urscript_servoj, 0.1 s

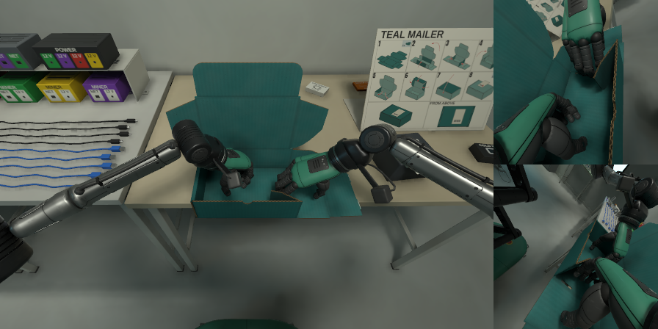R joints 44 54 -50 108 88 -65 -57, 435 -134 810, 9 1 -100, -4 100 0, 66, tips 15 6 124, 21 87 126, 4 88 125, -12 88 122, -28 90 109. L joints 52 35 -62 106 49 -68 11, 467 28 800, -8 9 -99, -65 75 12, 34, tips 15 -22 124, 21 -70 125, 4 -72 125, -13 -73 121, -28 -74 109. Torso joints 233. Base. Head 0 42. Camera 141 -1 1280, 64 0 -77, 0 -100 0
servoj([0.7740, 0.9402, -0.8763, 1.8855, 1.5287, -1.1347, -0.9918]) # right
rq_move(79) # right
set_thumb([0.015, 0.006, 0.124]) # right
set_index([0.021, 0.087, 0.126]) # right
set_middle([0.004, 0.088, 0.125]) # right
set_ring([-0.012, 0.088, 0.122]) # right
set_little([-0.028, 0.090, 0.109]) # right
servoj([0.9137, 0.6100, -1.0756, 1.8516, 0.8594, -1.1928, 0.1907]) # left
rq_move(164) # left
set_thumb([0.015, -0.022, 0.124]) # left
set_index([0.021, -0.070, 0.125]) # left
set_middle([0.004, -0.072, 0.125]) # left
set_ring([-0.013, -0.073, 0.121]) # left
set_little([-0.028, -0.074, 0.109]) # left
set_torso([0.233])
set_base([0.000, 0.000, 0.0000])
set_head([-0.0001, 0.7342])

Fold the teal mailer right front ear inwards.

servoj([0.8000, 0.8824, -0.8997, 1.8816, 1.5062, -1.1689, -0.9198]) # right
set_index([0.021, 0.087, 0.125]) # right
servoj([0.9089, 0.6058, -1.0907, 1.8332, 0.8589, -1.2047, 0.1844]) # left
set_index([0.022, -0.070, 0.125]) # left
set_base([0.000, 0.000, -0.0004])
set_head([0.0020, 0.7343])
